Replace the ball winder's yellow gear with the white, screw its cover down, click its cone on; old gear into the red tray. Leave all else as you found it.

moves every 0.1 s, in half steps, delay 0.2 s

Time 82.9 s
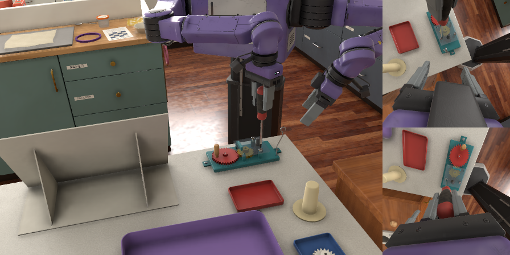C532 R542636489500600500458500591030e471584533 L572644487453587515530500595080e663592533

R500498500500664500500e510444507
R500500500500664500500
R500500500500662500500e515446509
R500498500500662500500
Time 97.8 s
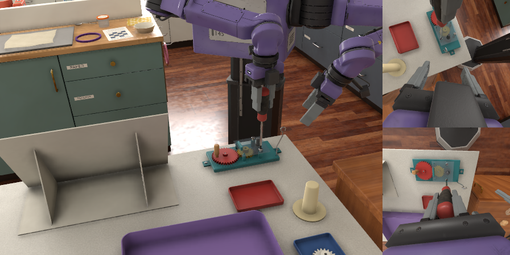C532 R542637489499600499580501560030e473571535 L572644487453587515530500595080e663591533

R500506502502336498500
R500506502502336500500e486570493
R500506502504336500500
R500506500504334500500e496572496
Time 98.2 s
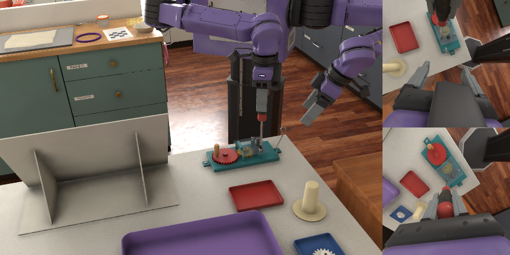C532 R542637489500600498506502600030e471579534 L572644487453587515530500595080e663591533

R500506500504334500500
R500506502504334500500e504564498
R498506502504336500500
R498506502504336500500e508564503
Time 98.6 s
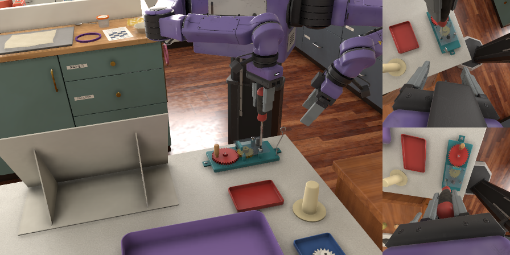C532 R542637489500600499429501570030e471588533 L573644487453587515530500595080e663591533

R498506502504336500500
R498506502504342500500e514560505
R498506502502382500500
R498506502502428500500
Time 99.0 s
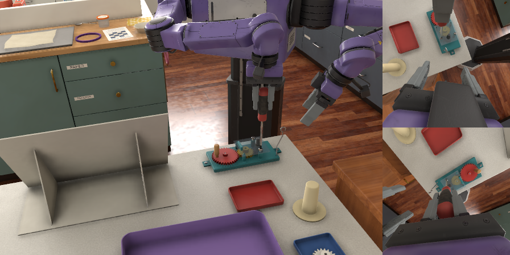C532 R542637489500600499400500493030e472596533 L573644487453587515530500595080e663591533

hold
hold
hold
hold
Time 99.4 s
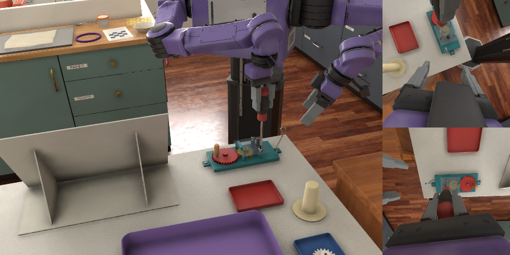C532 R542637489501600499407500463030e473600534 L573644487453587515530500595080e663591533

hold
R498498500
R498490500
R498488500
R498488502502508500500
R500494502500548500500e496480498
